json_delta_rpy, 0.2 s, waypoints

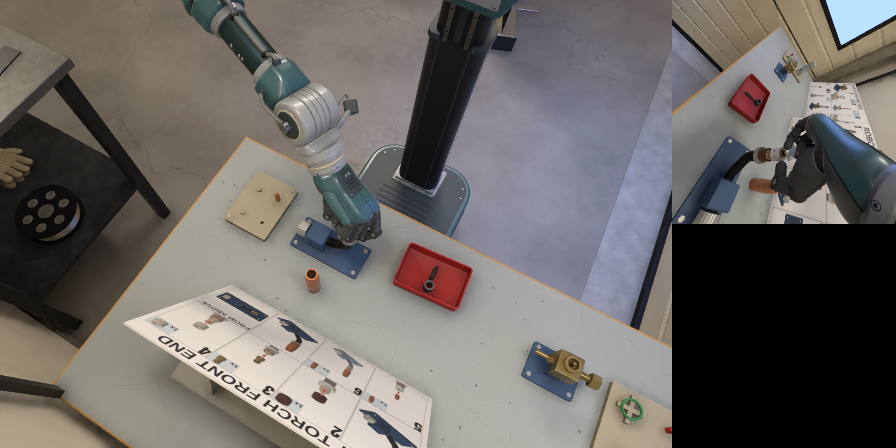R 520 33 140, 33 -2 -94, 8 100 1, 10, tips 18 28 107, 18 63 107, 7 44 65, -10 42 58, -22 41 52. Camera 801 180 863, -36 -21 -91, -50 86 -1

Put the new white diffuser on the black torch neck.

{"arm": {"position": {"x": -3.0, "y": -15.6, "z": 17.6}, "rotation": {"roll": -0.2, "pitch": 0.8, "yaw": 0.8}, "grip": 0.24, "thumb": {"thumb_x": -1.1, "thumb_y": -8.2, "thumb_z": 0.5}, "index": {"index_x": -1.0, "index_y": 9.5, "index_z": 0.1}, "middle": {"middle_x": 0.0, "middle_y": -0.5, "middle_z": 5.6}, "ring": {"ring_x": 0.0, "ring_y": -0.1, "ring_z": 3.6}, "little": {"little_x": 0.0, "little_y": -1.6, "little_z": 3.6}}}
